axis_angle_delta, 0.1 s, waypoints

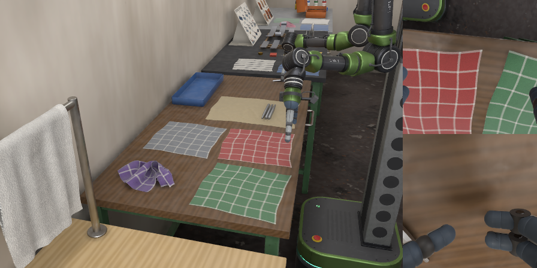R 390 -377 882, 9 4 -99, 9 99 5, 27, tips 0 -22 129, 12 22 130, -12 22 130. L 310 439 983, 0 0 -100, 0 100 0, 126, tips 0 75 145, 12 -74 147, -12 -74 147. Base. Camera 252 1702 1585, 26 -86 -45, -96 -28 -3

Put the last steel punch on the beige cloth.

right position: -1.0 -8.9 -0.7; rotation: -0.15 0.24 0.96 18.0; gripper: 2.7; thumb: 0.0 0.0 0.0; index: 0.0 -0.1 0.0; middle: 0.0 0.0 0.0
left position: 0.0 0.1 0.0; rotation: 0.05 -0.03 1.00 0.5
base: 0.0 0.0 0.0
